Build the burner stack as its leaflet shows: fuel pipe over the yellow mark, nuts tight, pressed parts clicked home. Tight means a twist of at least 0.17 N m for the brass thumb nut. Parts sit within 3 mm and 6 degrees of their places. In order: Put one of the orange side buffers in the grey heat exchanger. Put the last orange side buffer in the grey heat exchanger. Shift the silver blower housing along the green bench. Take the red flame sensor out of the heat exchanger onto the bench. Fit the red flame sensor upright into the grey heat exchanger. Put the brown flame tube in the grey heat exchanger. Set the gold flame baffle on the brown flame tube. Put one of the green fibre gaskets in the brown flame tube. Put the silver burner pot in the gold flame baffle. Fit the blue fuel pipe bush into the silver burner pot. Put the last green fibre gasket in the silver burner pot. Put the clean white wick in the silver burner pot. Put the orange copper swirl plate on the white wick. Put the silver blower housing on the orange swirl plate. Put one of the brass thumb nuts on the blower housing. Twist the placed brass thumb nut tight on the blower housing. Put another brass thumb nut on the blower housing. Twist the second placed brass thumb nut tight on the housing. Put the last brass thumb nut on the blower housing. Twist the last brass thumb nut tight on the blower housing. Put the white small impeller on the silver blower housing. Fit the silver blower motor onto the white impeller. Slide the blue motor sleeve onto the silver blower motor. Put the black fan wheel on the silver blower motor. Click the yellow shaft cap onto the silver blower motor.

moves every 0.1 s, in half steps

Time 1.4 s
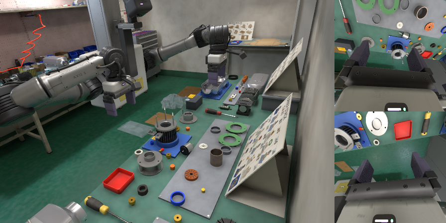C527 R450577427500600500450500413094e380551391 L546573475500600500450500413094e544539556

hold
R500496500 L500496500
R500488500e500488500 L500488500e500488500
R500476500e500474500 L500474500e500474500
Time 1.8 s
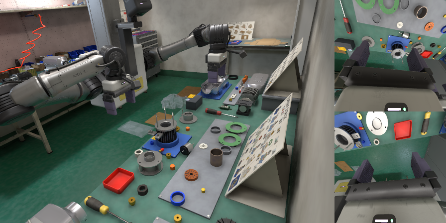C527 R450576427500600500450500413094e380550391 L546571475500600500450500413094e544538556

R500464500e500462500 L500462500e500462500
R500454500e500456500 L500454500e500456500
R500442500e502450500 L500444500e498450498
R500444500e502450500 L500446500e498450498
